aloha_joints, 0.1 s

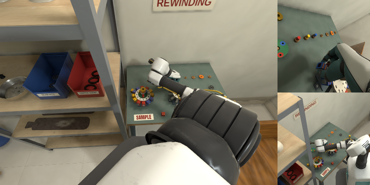R joints -12 46 99 13 -104 102, 257 -562 882, -19 4 -98, -20 -98 -1, 7, tips 16 31 124, 16 61 125, 6 45 63, -10 43 56, -22 42 51. Torso joints 436. Base. Head -45 55. Camera 42 -57 1528, 40 -40 -82, -71 -71 0
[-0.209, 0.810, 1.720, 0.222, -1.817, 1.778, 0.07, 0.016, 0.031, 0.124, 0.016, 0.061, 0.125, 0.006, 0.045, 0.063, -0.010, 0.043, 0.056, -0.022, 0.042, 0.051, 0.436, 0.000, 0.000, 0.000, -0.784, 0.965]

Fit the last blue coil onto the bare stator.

[-0.250, 0.835, 1.749, 0.252, -1.816, 1.810, 0.00, 0.017, 0.040, 0.122, 0.017, 0.052, 0.123, 0.006, 0.045, 0.062, -0.011, 0.042, 0.056, -0.022, 0.042, 0.051, 0.436, 0.000, 0.000, 0.000, -0.784, 0.965]
